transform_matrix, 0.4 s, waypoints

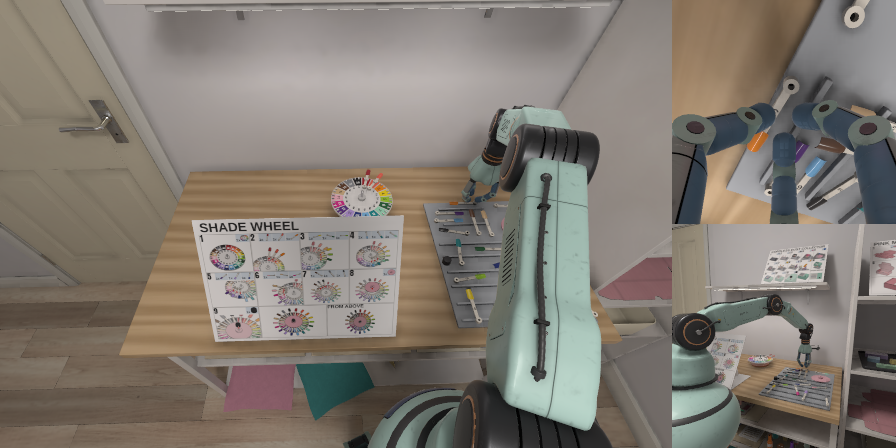R 532 -428 48, 3 -1 -100, -94 35 -3, 16, tips 0 -16 146, 13 8 146, -14 8 147. Base. Camera 41 185 741, 59 -20 -78, -33 -95 0
matrix: -0.351 -0.936 0.028 0.532 -0.936 0.350 -0.012 -0.428 0.002 -0.030 -1.000 0.048; gripper: 0.016; thumb: 0.000 -0.016 0.146; index: 0.013 0.008 0.146; middle: -0.014 0.008 0.147
base: 0.000 0.000 0.000

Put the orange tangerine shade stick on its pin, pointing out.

matrix: -0.326 -0.945 0.034 0.533 -0.945 0.325 -0.012 -0.426 0.000 -0.037 -0.999 0.024; index: 0.013 0.007 0.146
